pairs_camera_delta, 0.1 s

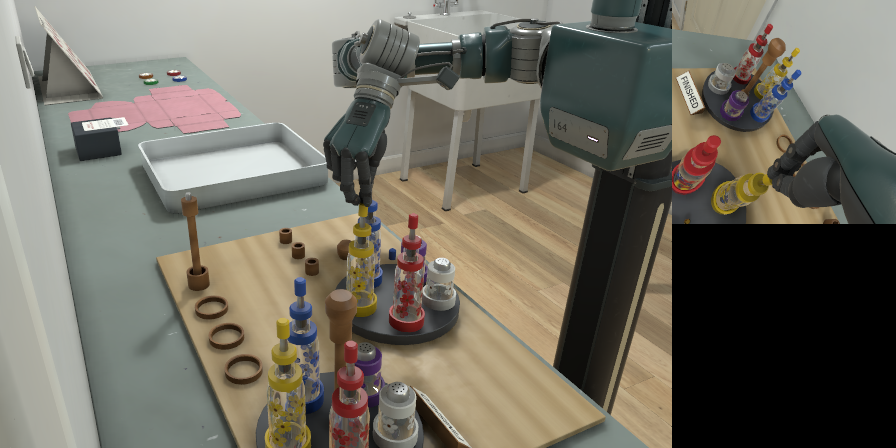R 40 -41 911, -1 89 46, -49 40 -77, 0, tips 13 43 124, 23 48 125, 6 53 125, -10 42 58, -21 41 53. Base. Camera 621, 0 -88 -47

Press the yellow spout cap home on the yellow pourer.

position x=+2 y=+19 z=+12 rotation rx=+0.4 ry=+0.1 rz=-0.4 thumb thumb_x=+2 thumb_y=+7 thumb_z=-2 index index_x=-1 index_y=-3 index_z=-1 middle middle_x=-1 middle_y=-4 middle_z=-2 ring ring_x=+0 ring_y=-1 ring_z=+2 little little_x=+0 little_y=-1 little_z=+2 | base forward=+0 left=+0 turn_left=+0.0
